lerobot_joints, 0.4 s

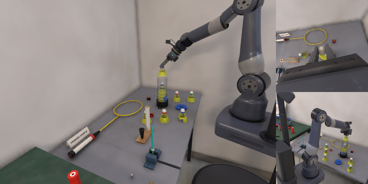R joints 7 18 94 -139 -37 -61, 580 28 306, 61 33 -72, 47 -88 0, 24. Torso joints 468. Base. Camera -30 882 526, 66 -66 -36, -72 -69 -6
{"j1.pos": 6.7, "j2.pos": 18.1, "j3.pos": 93.6, "j4.pos": -139.0, "j5.pos": -37.3, "j6.pos": -61.4, "grip.pos": 22, "t1.pos": 468.3, "forward.pos": 0.0, "left.pos": 0.0, "turn_left.pos": 0.0}

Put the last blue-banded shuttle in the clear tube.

{"j1.pos": 6.6, "j2.pos": 20.7, "j3.pos": 96.5, "j4.pos": -133.7, "j5.pos": -33.3, "j6.pos": -67.7, "grip.pos": 18, "t1.pos": 468.3, "forward.pos": 0.0, "left.pos": -0.2, "turn_left.pos": 0.0}
